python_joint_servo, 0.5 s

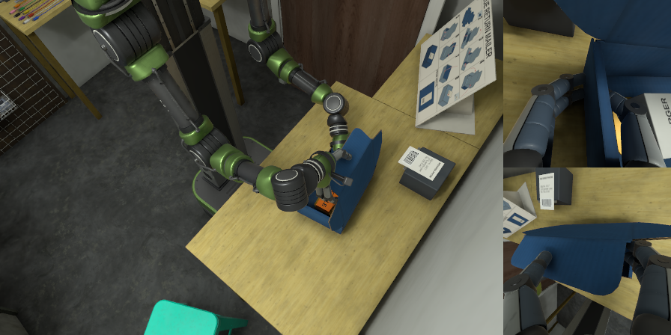R joints 3 21 99 71 -102 100, 594 -83 1049, 20 47 -86, 20 -88 -43, 104, tips 0 -61 147, 12 58 148, -12 61 147. L joints -8 -6 92 59 -44 52, 593 92 841, 78 -6 -62, 0 -100 10, 3, tips 0 12 144, 12 -9 146, -12 -8 144. Torso joints 668. Base. Camera 798 -505 1913, -42 30 -86, 75 64 -14
right.servo_j([0.059, 0.361, 1.731, 1.242, -1.788, 1.750])
right.gripper.move(0.104)
right.move_thumb(0.000, -0.061, 0.147)
right.move_index(0.012, 0.058, 0.148)
right.move_middle(-0.012, 0.061, 0.147)
left.servo_j([-0.134, -0.096, 1.600, 1.023, -0.776, 0.910])
left.gripper.move(0.003)
left.move_thumb(0.000, 0.012, 0.144)
left.move_index(0.012, -0.009, 0.146)
left.move_middle(-0.012, -0.008, 0.144)
torso.move(0.668)
base.move(0.000, 0.000, 0.000)

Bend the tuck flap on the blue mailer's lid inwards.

right.servo_j([-0.008, 0.356, 1.804, 1.028, -1.836, 1.736])
right.gripper.move(0.124)
right.move_thumb(0.000, -0.070, 0.147)
right.move_index(0.012, 0.069, 0.147)
right.move_middle(-0.012, 0.065, 0.148)
left.servo_j([-0.131, -0.093, 1.573, 1.051, -0.780, 0.871])
left.gripper.move(0.000)
left.move_thumb(0.000, -0.018, 0.126)
left.move_index(0.012, 0.016, 0.133)
left.move_middle(-0.012, 0.012, 0.134)
